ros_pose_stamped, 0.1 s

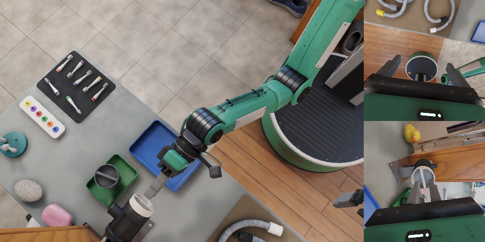R 849 -286 146, 94 0 -33, 33 0 94, 22. L 642 67 365, 0 0 -100, 0 -100 0, 110. Camera 853 -185 972, -22 -19 -96, -66 75 0
right_pose: {position: {x: 0.8492, y: -0.2859, z: 0.1463}, orientation: {x: 0.579, y: 0.577, z: 0.409, w: 0.407}}
right_gripper: {position: 0.0219}
left_pose: {position: {x: 0.6424, y: 0.0668, z: 0.3650}, orientation: {x: -1.000, y: 0.000, z: 0.001, w: 0.001}}
left_gripper: {position: 0.1100}

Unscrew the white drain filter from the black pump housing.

right_pose: {position: {x: 0.8696, y: -0.2852, z: 0.1348}, orientation: {x: 0.578, y: 0.577, z: 0.410, w: 0.406}}
left_pose: {position: {x: 0.6425, y: 0.0666, z: 0.3649}, orientation: {x: -1.000, y: 0.000, z: 0.000, w: 0.001}}
